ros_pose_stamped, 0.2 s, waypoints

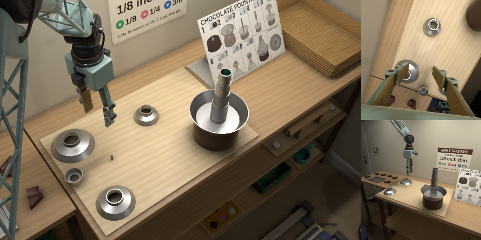R 701 424 172, 0 -1 -100, 0 -100 1, 86. Base. Camera 153 -297 1187, 52 37 -77, 62 -79 4
pose: {position: {x: 0.7006, y: 0.4242, z: 0.1725}, orientation: {x: 1.000, y: -0.002, z: 0.001, w: 0.004}}
gripper: {position: 0.0865}
base: {forward: 0.0000, left: 0.0000, turn_left: 0.000}

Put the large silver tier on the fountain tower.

pose: {position: {x: 0.6674, y: 0.4557, z: 0.1440}, orientation: {x: 1.000, y: -0.001, z: -0.002, w: 0.000}}
